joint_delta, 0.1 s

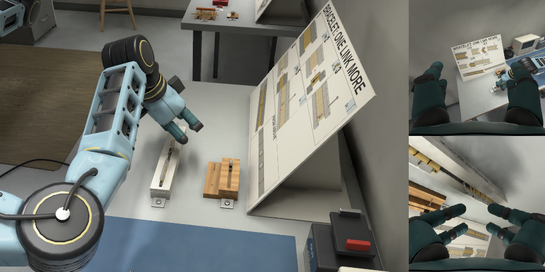R joints 73 5 -70 91 -130 89 138, 505 106 51, 42 24 -88, -49 87 0, 30, tips 19 -23 109, 19 23 109, -19 23 109, -19 -23 109. L joints 16 75 50 126 105 -80 94, 386 309 393, 84 -46 -30, -51 -85 -15, 112, tips 19 66 131, 19 -66 131, -19 -66 131, -19 66 131. Torso joints 592. Base. Camera 461 -543 527, 11 79 -60, 99 -11 3

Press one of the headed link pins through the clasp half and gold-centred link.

R460558464612384414546500t500500500i500500500m500500500r500500500 L500500500500500500500500 B500500500
